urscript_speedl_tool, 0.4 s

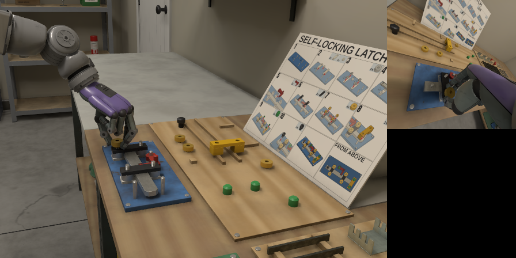R -159 330 794, -1 100 1, 97 1 -22, 19, tips 15 31 122, 23 64 123, 6 66 123, -8 28 64, -17 31 56. Base. Camera 376, 1 35 94, 100 -3 0

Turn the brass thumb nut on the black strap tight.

speedl(in_tool([-0.001, 0.001, 0.000, 0.00, 0.01, 1.98]), a=5)
rq_move(245)
set_thumb([0.000, 0.000, 0.000])
set_index([0.000, 0.000, 0.000])
set_middle([0.000, 0.000, 0.000])
set_ring([0.000, 0.000, 0.000])
set_little([0.000, 0.000, 0.000])
set_base([0.000, 0.000, 0.000])
